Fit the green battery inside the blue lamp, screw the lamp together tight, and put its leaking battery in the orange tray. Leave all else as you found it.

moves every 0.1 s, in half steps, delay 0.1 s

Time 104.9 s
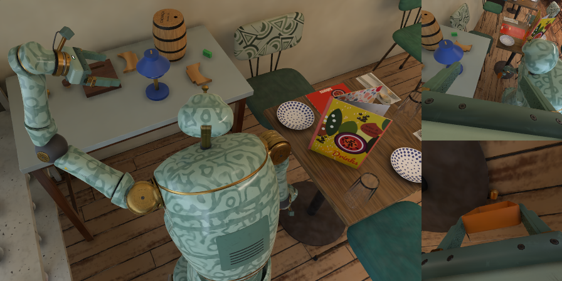C554 R602926448500599510413505451090e576815405 L428665433574552542550500413110e381706390

R491500503496464493500e498500501
R492498502494464494500
R491498503494464494500
R490498501494464494500
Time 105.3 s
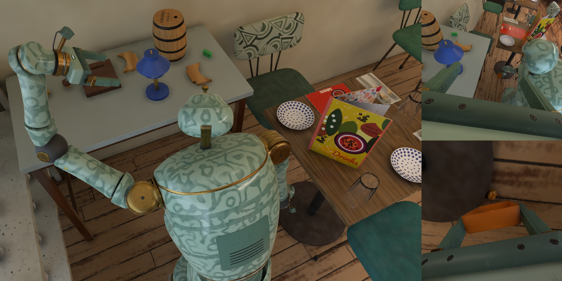C554 R600926448503600507429507430090e576815405 L428665433574552542550500413110e381706390

R491498503496462493500
R492498502496464495500
R493498504496464495500
R491498503494464494500
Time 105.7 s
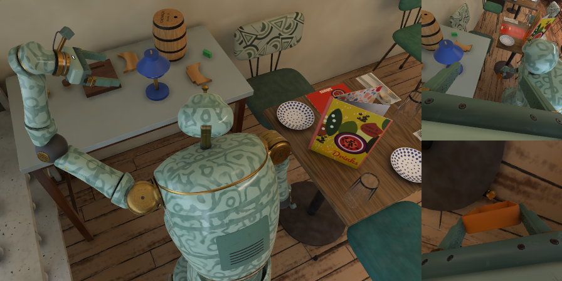C554 R598926449506600504450506413090e577815405 L428665433574552542550500413110e381706390

R491500503494464494500
R491500503496464493500
R491498503496464493500
R491498503496464493500
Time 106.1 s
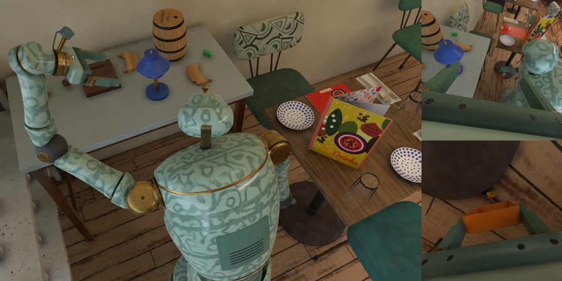C554 R597926450510599502475504403090e578815406 L428665433574552542550500413110e381706390

R493498504494464494500
R493498504494468496500
R495498504497476497500e496502499
R494498502499484496500
